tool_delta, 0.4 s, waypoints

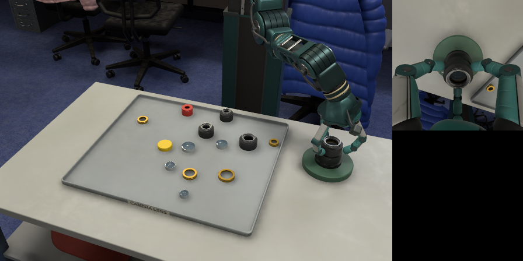R 336 691 842, 0 100 0, -92 0 39, 56, tips 0 -37 146, 32 18 144, -31 18 143. Base. Camera 755, -1 60 80, 100 1 0

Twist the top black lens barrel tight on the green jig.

R502500500500500393498t500504494i501501502m501499496 B500500500
